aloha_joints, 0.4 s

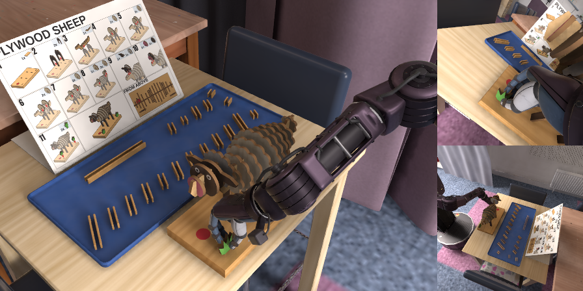R joints 92 1 -107 82 54 -65 93, 545 136 59, 1 7 -100, 100 7 1, 10, tips 13 27 104, 18 51 104, 3 50 103, -8 34 55, -18 33 50. Torso joints 528. Base. Camera 231 529 712, 49 -58 -65, -76 -65 0
[1.598, 0.013, -1.873, 1.440, 0.944, -1.140, 1.619, 0.13, 0.013, 0.027, 0.104, 0.018, 0.051, 0.104, 0.003, 0.050, 0.103, -0.008, 0.034, 0.055, -0.018, 0.033, 0.050, 0.528, 0.000, 0.000, 0.000]

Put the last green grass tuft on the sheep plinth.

[1.663, 0.022, -1.916, 1.680, 0.712, -1.299, 1.869, 0.21, 0.012, 0.024, 0.104, 0.019, 0.053, 0.105, 0.005, 0.054, 0.105, -0.008, 0.034, 0.056, -0.018, 0.033, 0.050, 0.529, 0.000, 0.000, 0.000]
